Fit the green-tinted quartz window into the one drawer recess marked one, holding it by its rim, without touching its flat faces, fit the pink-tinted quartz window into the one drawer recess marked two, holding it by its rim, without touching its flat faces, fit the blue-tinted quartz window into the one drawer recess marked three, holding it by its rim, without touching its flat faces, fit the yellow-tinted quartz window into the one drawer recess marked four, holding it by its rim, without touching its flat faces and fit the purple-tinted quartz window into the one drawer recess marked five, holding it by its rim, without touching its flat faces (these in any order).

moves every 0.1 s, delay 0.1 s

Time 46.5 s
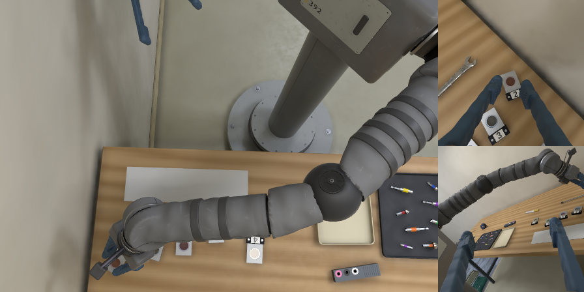C576 R473674359546507411417539460124e494731443 L439721233458586470442500581030e547649266

L510482506505500493500
hold
hold
hold
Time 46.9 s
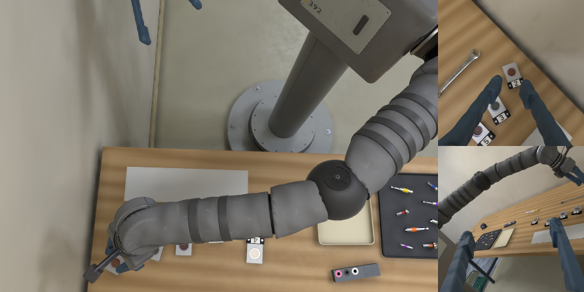C576 R473674359546507411417539460124e494731443 L441717235463589474442500581030e547646267

hold
hold
hold
L501500500
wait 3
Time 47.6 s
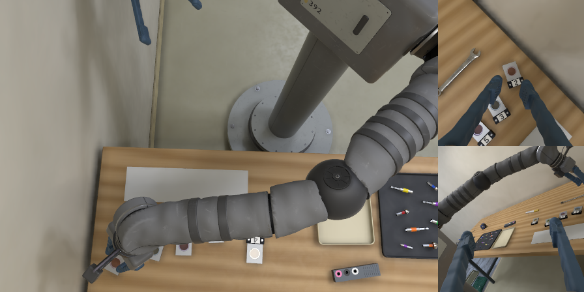C576 R473674359546507411417539460124e494731443 L442717235463589474442500581030e547645267

hold
hold
hold
hold
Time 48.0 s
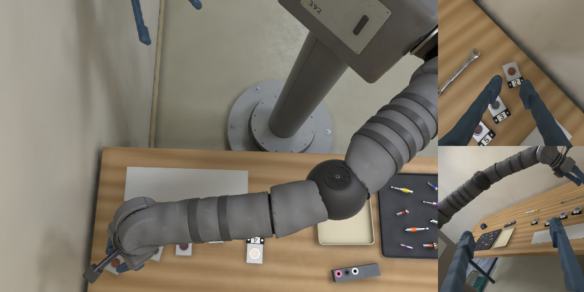C576 R473674359546507411417539460124e494731443 L442717235463589474442500581030e547645267

hold
hold
hold
hold
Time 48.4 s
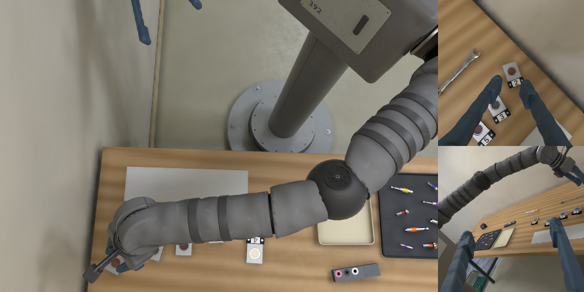C576 R473674359546507411417539460124e494731443 L442717235463589474442500581030e547645267

done
